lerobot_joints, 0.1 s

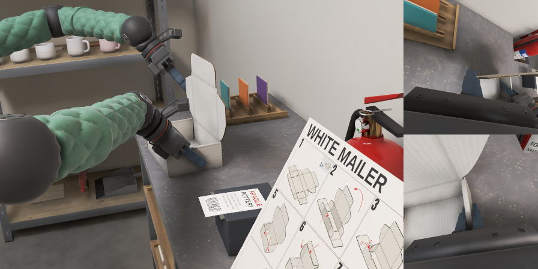R joints 97 48 -106 122 44 -64 80, 785 -141 829, 68 10 -72, 14 -99 0, 9. L joints 98 51 -93 116 -109 55 -108, 808 130 938, 55 -38 -74, -13 -92 37, 0. Torso joints 497. Base. Camera 601 -1273 1331, 16 92 -36, 98 -19 -7
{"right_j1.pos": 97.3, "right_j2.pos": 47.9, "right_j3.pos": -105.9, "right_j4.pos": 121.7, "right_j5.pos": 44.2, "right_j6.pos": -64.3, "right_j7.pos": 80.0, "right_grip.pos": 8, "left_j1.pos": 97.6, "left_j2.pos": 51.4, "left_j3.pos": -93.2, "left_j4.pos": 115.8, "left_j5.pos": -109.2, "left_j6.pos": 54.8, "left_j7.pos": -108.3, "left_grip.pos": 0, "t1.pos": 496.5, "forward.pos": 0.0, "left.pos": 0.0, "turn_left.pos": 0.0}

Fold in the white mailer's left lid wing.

{"right_j1.pos": 96.7, "right_j2.pos": 48.0, "right_j3.pos": -106.0, "right_j4.pos": 121.8, "right_j5.pos": 42.5, "right_j6.pos": -64.2, "right_j7.pos": 81.1, "right_grip.pos": 0, "left_j1.pos": 97.8, "left_j2.pos": 50.5, "left_j3.pos": -93.0, "left_j4.pos": 115.9, "left_j5.pos": -109.5, "left_j6.pos": 55.3, "left_j7.pos": -107.4, "left_grip.pos": 0, "t1.pos": 496.2, "forward.pos": 0.0, "left.pos": -0.1, "turn_left.pos": 0.0}
